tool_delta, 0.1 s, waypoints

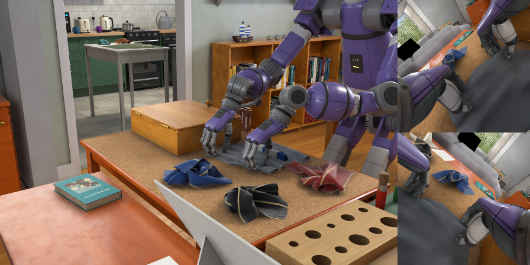R 64 443 1215, -1 100 0, -76 -1 -65, 31, tips 15 24 124, 21 70 126, 4 70 126, -12 70 122. L 174 444 1106, 0 100 -1, 91 1 42, 31, tips 15 -24 125, 21 -69 125, 4 -70 125, -13 -71 122. Base. Camera 1239, 0 30 95, 100 1 0

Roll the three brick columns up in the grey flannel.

R500500505501500499501t500500500i500500500m500500500r500501500 L500500503500500500499t500500499i500500501m500500500r500500500 B500500500
